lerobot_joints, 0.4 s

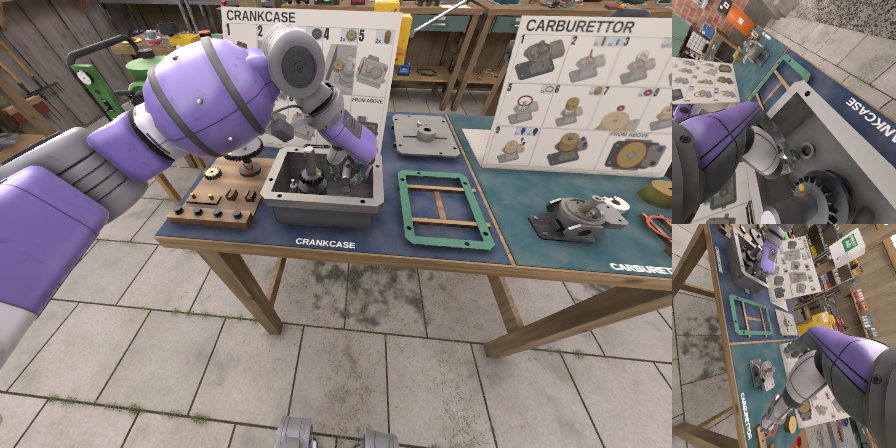R joints 80 137 -31 129 -47 46 137, 348 -386 242, 27 -32 -91, 76 65 0, 96, tips 15 -12 123, 21 106 124, 4 106 125, -13 107 122. L joints 107 32 -65 97 81 -77 -33, 547 35 57, 23 16 -96, -4 99 15, 8, tips 15 -30 124, 15 -62 126, 6 -44 65, -10 -38 61. Torso joints 341. Base. Camera 186 10 353, 63 8 -77, 13 -99 0
{"right_j1.pos": 80.3, "right_j2.pos": 137.3, "right_j3.pos": -31.4, "right_j4.pos": 129.0, "right_j5.pos": -47.4, "right_j6.pos": 46.3, "right_j7.pos": 137.4, "right_grip.pos": 100, "right_thumb_x.pos": 15.0, "right_thumb_y.pos": -12.1, "right_thumb_z.pos": 123.1, "right_index_x.pos": 21.1, "right_index_y.pos": 105.7, "right_index_z.pos": 124.2, "right_middle_x.pos": 4.0, "right_middle_y.pos": 106.3, "right_middle_z.pos": 125.3, "right_ring_x.pos": -12.5, "right_ring_y.pos": 106.7, "right_ring_z.pos": 121.6, "left_j1.pos": 106.7, "left_j2.pos": 31.7, "left_j3.pos": -64.6, "left_j4.pos": 97.3, "left_j5.pos": 81.2, "left_j6.pos": -77.4, "left_j7.pos": -32.5, "left_grip.pos": 8, "left_thumb_x.pos": 15.2, "left_thumb_y.pos": -30.4, "left_thumb_z.pos": 124.2, "left_index_x.pos": 15.4, "left_index_y.pos": -61.8, "left_index_z.pos": 126.4, "left_middle_x.pos": 6.1, "left_middle_y.pos": -44.3, "left_middle_z.pos": 65.4, "left_ring_x.pos": -9.7, "left_ring_y.pos": -38.1, "left_ring_z.pos": 61.4, "t1.pos": 341.5, "forward.pos": 0.0, "left.pos": 0.0, "turn_left.pos": 0.0}

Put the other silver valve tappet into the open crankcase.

{"right_j1.pos": 80.3, "right_j2.pos": 137.3, "right_j3.pos": -31.4, "right_j4.pos": 129.0, "right_j5.pos": -47.4, "right_j6.pos": 46.3, "right_j7.pos": 137.4, "right_grip.pos": 100, "right_thumb_x.pos": 14.9, "right_thumb_y.pos": -12.0, "right_thumb_z.pos": 123.1, "right_index_x.pos": 21.1, "right_index_y.pos": 105.6, "right_index_z.pos": 124.2, "right_middle_x.pos": 3.9, "right_middle_y.pos": 106.3, "right_middle_z.pos": 125.3, "right_ring_x.pos": -12.6, "right_ring_y.pos": 106.7, "right_ring_z.pos": 121.6, "left_j1.pos": 106.7, "left_j2.pos": 31.7, "left_j3.pos": -64.6, "left_j4.pos": 97.3, "left_j5.pos": 81.2, "left_j6.pos": -77.4, "left_j7.pos": -32.5, "left_grip.pos": 21, "left_thumb_x.pos": 15.2, "left_thumb_y.pos": -20.6, "left_thumb_z.pos": 124.3, "left_index_x.pos": 14.4, "left_index_y.pos": -72.3, "left_index_z.pos": 125.4, "left_middle_x.pos": 6.1, "left_middle_y.pos": -42.2, "left_middle_z.pos": 69.4, "left_ring_x.pos": -9.7, "left_ring_y.pos": -39.0, "left_ring_z.pos": 63.9, "t1.pos": 341.5, "forward.pos": 0.0, "left.pos": 0.0, "turn_left.pos": 0.0}
